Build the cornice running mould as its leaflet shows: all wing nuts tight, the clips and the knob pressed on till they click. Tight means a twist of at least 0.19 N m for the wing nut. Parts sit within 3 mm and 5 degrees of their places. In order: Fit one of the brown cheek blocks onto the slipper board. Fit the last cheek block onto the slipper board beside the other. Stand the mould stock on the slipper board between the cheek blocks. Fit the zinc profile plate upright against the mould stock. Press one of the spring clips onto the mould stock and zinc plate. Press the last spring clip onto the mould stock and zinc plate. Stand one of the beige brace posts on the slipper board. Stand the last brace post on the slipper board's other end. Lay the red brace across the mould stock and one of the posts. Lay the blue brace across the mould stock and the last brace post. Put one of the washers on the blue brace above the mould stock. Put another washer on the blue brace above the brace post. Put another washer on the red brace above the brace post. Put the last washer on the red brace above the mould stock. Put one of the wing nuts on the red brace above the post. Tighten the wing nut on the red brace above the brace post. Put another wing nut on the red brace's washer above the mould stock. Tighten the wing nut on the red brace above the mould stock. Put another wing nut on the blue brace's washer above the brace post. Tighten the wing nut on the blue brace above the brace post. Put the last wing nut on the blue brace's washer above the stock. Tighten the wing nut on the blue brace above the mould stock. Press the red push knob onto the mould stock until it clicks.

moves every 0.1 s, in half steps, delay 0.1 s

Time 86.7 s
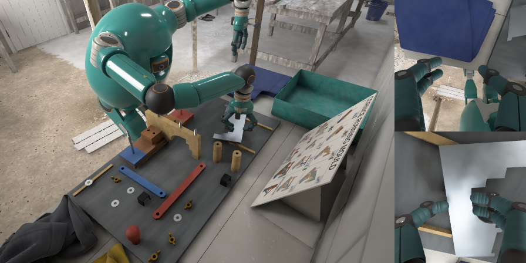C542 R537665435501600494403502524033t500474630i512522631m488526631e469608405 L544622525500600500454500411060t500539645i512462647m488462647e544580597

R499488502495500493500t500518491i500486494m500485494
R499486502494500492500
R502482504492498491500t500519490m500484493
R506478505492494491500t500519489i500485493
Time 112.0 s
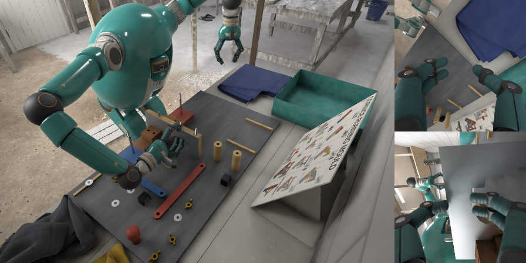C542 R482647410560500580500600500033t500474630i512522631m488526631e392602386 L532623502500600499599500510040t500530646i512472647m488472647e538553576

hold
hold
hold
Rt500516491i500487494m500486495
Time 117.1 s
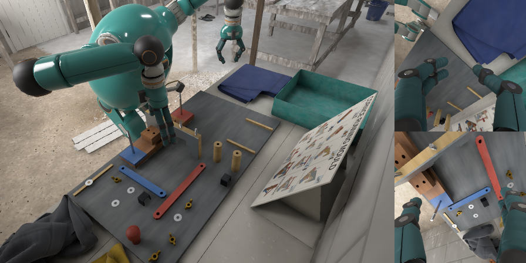C542 R468622391500600500546500411126t500425646i512574647m488574647e395579387 L532624502500600500600500509040t500530646i512472647m488472647e537553575

B501483494
B501479493
B500475492
B500472490
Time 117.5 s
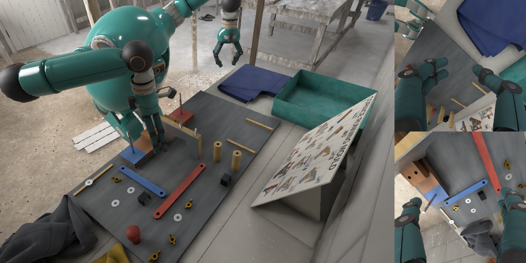C542 R461622382500600500544500410126t500425646i512574647m488574647e388579380 L527624491500600500600500507040t500530646i512472647m488472647e534554565

B501469489
B501467488
R501502498 B500465488
B500464488
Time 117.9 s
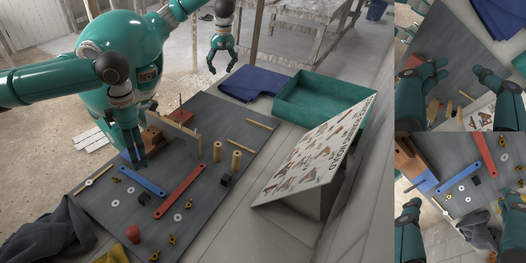C542 R449622368500600500541500409126t500425646i512574647m488574647e376579369 L519624475500600500600500503040t500530646i512472647m488472647e529554548

B501463488
B501463487
B501465487
B500467488
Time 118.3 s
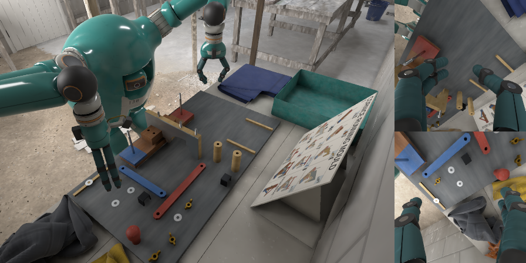C542 R436622353500600500537500407126t500425646i512574647m488574647e363579356 L510624456500600500600500499040t500530646i512472647m488472647e522553529

B500469490
B500471491
B501475491
B501479492
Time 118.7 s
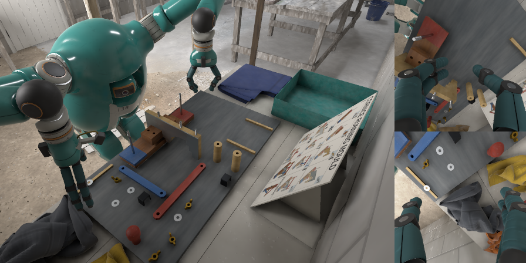C542 R424622341500600500534500406126t500425646i512574647m488574647e352579347 L501623443501600500600499496040t500530646i512472647m488472647e516553515

B501483494
B500488496
B500493498
hold
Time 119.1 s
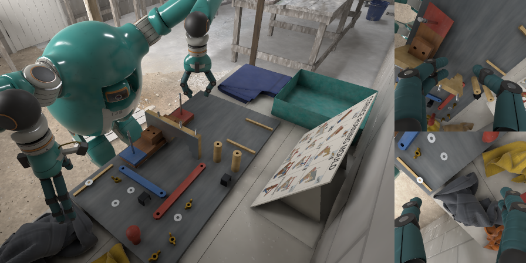C542 R419622336500600500533500406126t500425646i512574647m488574647e347579343 L498623437501600500600499495040t500530646i512472647m488472647e514553509

hold
hold
hold
hold
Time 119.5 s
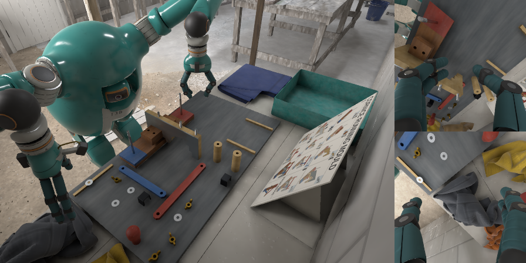C542 R420622337500600500533500406126t500425646i512574647m488574647e347579343 L498624437500600500600500495040t500530646i512472647m488472647e514553509

L510500485500492500500
L523502467500482500500
L534510447500472500500
L541518433500466500500
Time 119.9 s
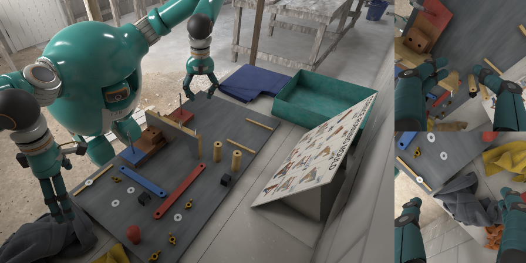C542 R419622336500600500533500406126t500425646i512574647m488574647e347579343 L502624430500600500600500508040t500530646i512472647m488472647e514554503

L549522423500460500500
L553522419498458499500
L554522417498456499500
L552522416498456499500e483522418
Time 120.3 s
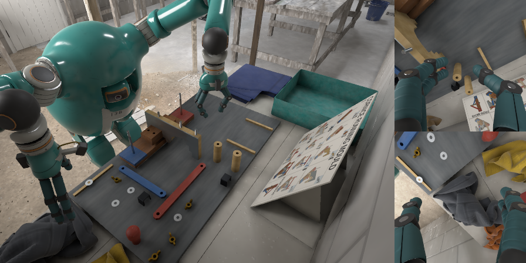C542 R419622336500600500533500406126t500425646i512574647m488574647e347579343 L515630411499600501591500542040t500530646i512472647m488472647e513559486

L552522416498458499500
L552522416498458499500
L551522420498458499500
L544522430497464497500
